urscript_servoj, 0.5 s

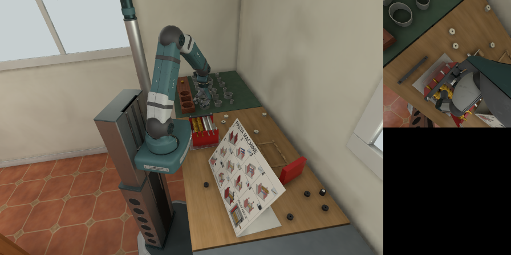R joints -77 23 113 47 53, 124 420 183, -56 -28 -78, 72 30 -63, 11, tips 18 29 107, 17 65 108, 6 43 74. Torso joints 727. Base. Camera 390 -617 865, -23 75 -62, 97 24 -8
servoj([-1.3410, 0.4091, 1.9643, 0.8175, 0.9202])
rq_move(226)
set_thumb([0.018, 0.029, 0.107])
set_index([0.017, 0.065, 0.108])
set_middle([0.006, 0.043, 0.074])
set_torso([0.727])
set_base([0.000, 0.000, 0.0000])

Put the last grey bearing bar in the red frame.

servoj([-1.3353, 0.4114, 1.9624, 0.8174, 0.9136])
rq_move(225)
set_thumb([0.018, 0.028, 0.107])
set_middle([0.006, 0.043, 0.075])
set_base([-0.073, 0.000, -0.0034])
